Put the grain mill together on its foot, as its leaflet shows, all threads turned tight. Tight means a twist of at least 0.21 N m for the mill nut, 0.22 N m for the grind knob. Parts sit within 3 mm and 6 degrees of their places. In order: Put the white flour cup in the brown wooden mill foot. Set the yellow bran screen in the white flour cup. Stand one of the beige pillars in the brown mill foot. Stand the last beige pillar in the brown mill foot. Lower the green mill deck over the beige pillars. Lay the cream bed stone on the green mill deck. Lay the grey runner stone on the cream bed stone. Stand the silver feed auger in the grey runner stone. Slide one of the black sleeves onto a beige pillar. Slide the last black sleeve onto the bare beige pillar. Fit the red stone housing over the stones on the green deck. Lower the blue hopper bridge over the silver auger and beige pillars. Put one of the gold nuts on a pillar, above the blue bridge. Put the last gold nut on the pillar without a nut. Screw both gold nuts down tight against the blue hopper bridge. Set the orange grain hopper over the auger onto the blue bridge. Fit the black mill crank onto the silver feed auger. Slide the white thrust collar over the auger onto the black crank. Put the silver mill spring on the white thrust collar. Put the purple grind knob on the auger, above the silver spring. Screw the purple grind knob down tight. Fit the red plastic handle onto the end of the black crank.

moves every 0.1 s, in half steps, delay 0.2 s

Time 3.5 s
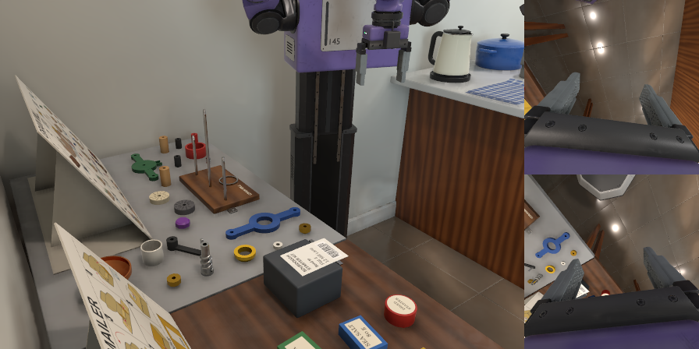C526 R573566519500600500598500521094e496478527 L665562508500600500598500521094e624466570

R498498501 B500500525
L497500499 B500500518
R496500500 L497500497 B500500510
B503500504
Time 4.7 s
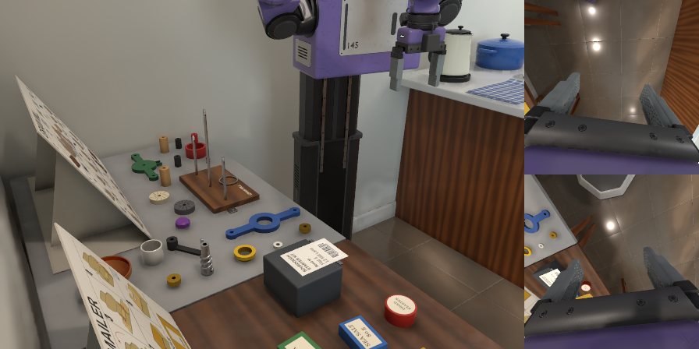C526 R590566502500600500595500532094e512478501 L682562501500600500595500532094e635466558

B559500500
B550500500
B538500500
B524500500
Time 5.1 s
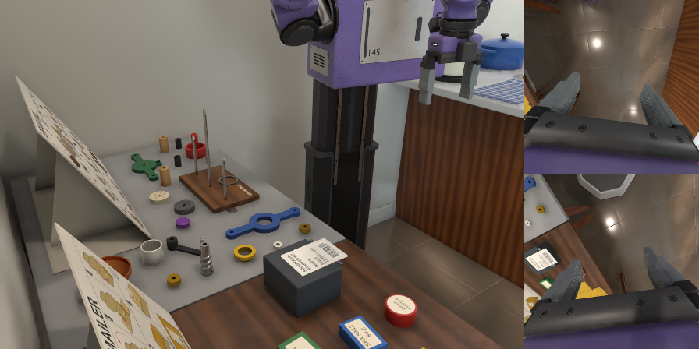C526 R598566477500600500595500532094e521478477 L690562477500600500595500532094e643466533

B510500499
B501500496
B499500490
B499500483
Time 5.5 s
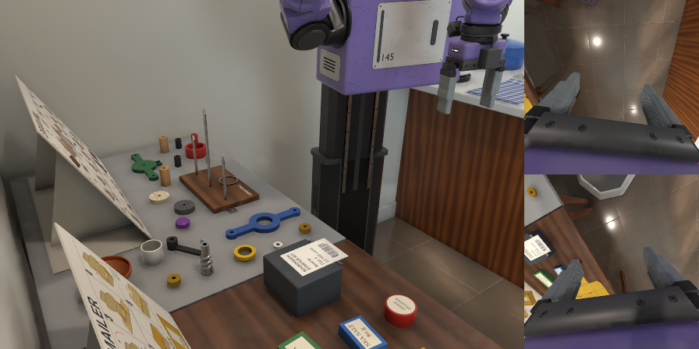C526 R602567466500600501595500532094e524478466 L694562465500600501595500532094e647466523

B500500475
L499502492 B500500469
B500500462
B500500456
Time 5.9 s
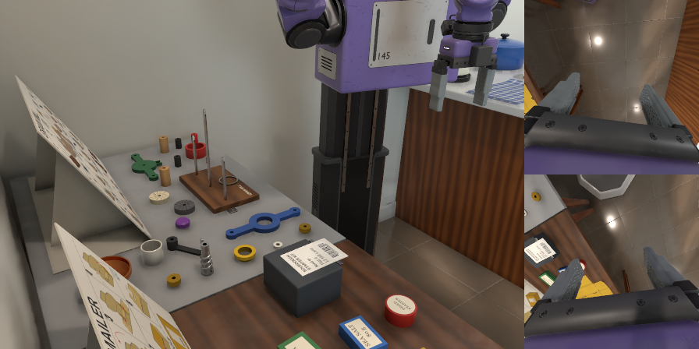C526 R598566467500600500596500528094e521478469 L690562463500600500596500529094e645466520

R497498503 B500500450
L498498501 B500500445
R497500499 B500500439
B500500434
